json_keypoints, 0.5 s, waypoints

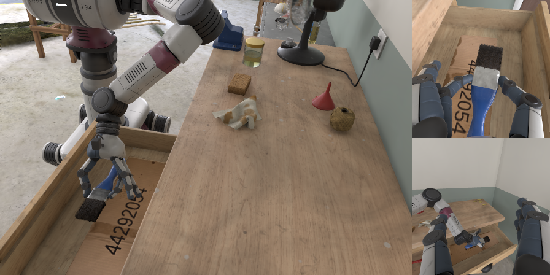R 482 49 1322, 45 89 -7, 89 -43 16, 126, tips 0 -75 145, 23 74 147, 0 74 147, -23 74 147. L 643 291 840, 70 13 -70, 10 -99 -8, 44, tips 0 40 144, 23 -79 144, 0 -22 146, -23 -86 142. Camera 1162 613 1486, -78 -10 -62, -18 98 6
{"right": {"points": [428.4, -58.3, 1330.9, 417.2, 80.3, 1310.3, 546.8, 17.3, 1334.3], "thumb": [0.0, -75.3, 145.1], "index": [23.0, 73.6, 146.7], "middle": [0.0, 73.6, 146.7], "ring": [-23.0, 73.6, 146.7]}, "left": {"points": [558.7, 275.6, 923.5, 646.6, 259.4, 837.1, 639.8, 323.3, 842.3], "thumb": [0.0, 40.3, 144.2], "index": [23.0, -79.0, 144.3], "middle": [0.0, -21.9, 145.8], "ring": [-23.0, -86.2, 141.9]}}

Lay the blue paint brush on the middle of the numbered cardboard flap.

{"right": {"points": [428.4, -58.0, 1330.9, 417.0, 80.5, 1310.4, 546.7, 17.7, 1334.3]}, "left": {"points": [558.7, 306.1, 850.6, 646.0, 297.3, 765.0, 641.1, 346.7, 769.5], "thumb": [0.0, 8.2, 135.6], "index": [23.0, -78.7, 144.5], "middle": [0.0, 18.7, 124.6], "ring": [-23.0, -87.9, 140.5]}}
